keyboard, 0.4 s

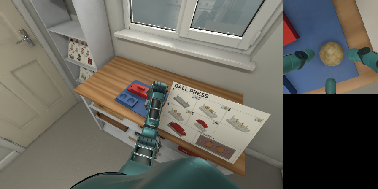R 74 631 460, 0 100 0, 6 0 -100, 58, tips 0 -37 152, 32 19 152, -32 19 152. Base. Head -45 49. Camera 688, 0 75 66, 100 0 0

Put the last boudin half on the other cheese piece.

> d1 f21 s2
